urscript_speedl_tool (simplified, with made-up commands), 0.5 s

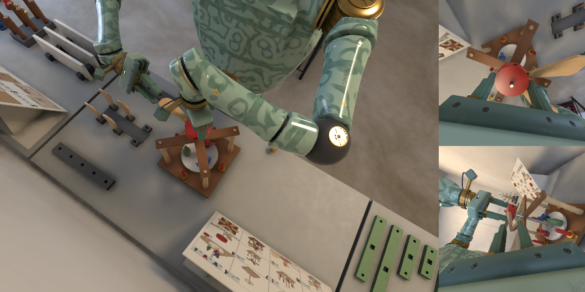R -159 579 407, 71 9 -70, -43 84 -33, 24. L -34 574 309, 0 100 -1, -37 0 93, 67. Base. Camera 832, 4 92 40, 100 -5 0

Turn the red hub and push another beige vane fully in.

right: speedl(in_tool([-0.017, 0.067, -0.090, -0.37, -0.88, -0.60]), a=5)
right: rq_move(171)
left: speedl(in_tool([0.001, 0.002, 0.000, -0.01, 0.01, 1.23]), a=5)
left: rq_move(123)
set_base([0.000, 0.000, 0.000])
